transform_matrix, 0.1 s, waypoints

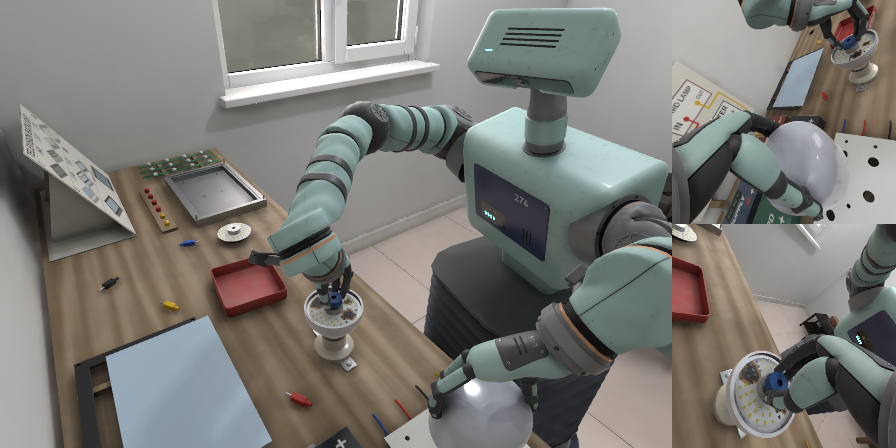R 505 17 126, 0 0 -100, -77 -63 0, 22, tips 13 22 105, 18 56 106, 3 56 106. L 448 298 193, 0 0 -100, -91 41 0, 81, tips 13 13 102, 18 -89 104, 3 -89 105. Base. Camera 696 474 591, -33 -77 -54, -92 39 0
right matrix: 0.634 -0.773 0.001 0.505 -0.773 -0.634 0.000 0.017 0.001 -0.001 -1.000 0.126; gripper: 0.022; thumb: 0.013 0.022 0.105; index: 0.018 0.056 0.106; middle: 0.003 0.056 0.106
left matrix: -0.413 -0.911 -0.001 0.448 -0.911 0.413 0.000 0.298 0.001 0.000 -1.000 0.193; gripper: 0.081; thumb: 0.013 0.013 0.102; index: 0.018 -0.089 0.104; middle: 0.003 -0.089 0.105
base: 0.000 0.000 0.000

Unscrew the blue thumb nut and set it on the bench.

right matrix: 0.932 -0.362 0.000 0.504 -0.362 -0.932 -0.002 0.018 0.001 0.002 -1.000 0.127; gripper: 0.004; thumb: 0.016 0.048 0.094; index: 0.017 0.036 0.099; middle: 0.003 0.047 0.101
left matrix: -0.407 -0.913 0.004 0.449 -0.913 0.407 0.003 0.299 -0.005 -0.003 -1.000 0.192; gripper: 0.074; thumb: 0.012 -0.007 0.105; index: 0.016 -0.061 0.106; middle: 0.005 -0.077 0.105
base: 0.000 0.001 0.001
